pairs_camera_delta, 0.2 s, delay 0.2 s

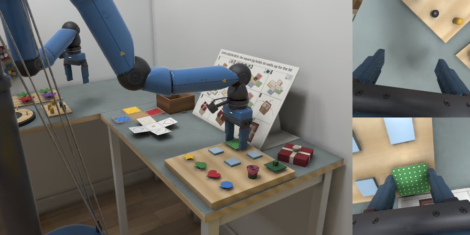R 198 79 1111, 3 93 38, -48 -32 82, 59. L -459 -178 1566, 3 93 37, -86 -17 49, 94. Base. Camera 533, -3 -93 -37

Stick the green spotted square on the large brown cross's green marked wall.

R: position x=-35 y=-50 z=+15 rotation rx=+0.3 ry=+9.5 rz=+3.7 grip=-2 | L: position x=+0 y=+0 z=+0 | base forward=+0 left=+0 turn_left=+0.0
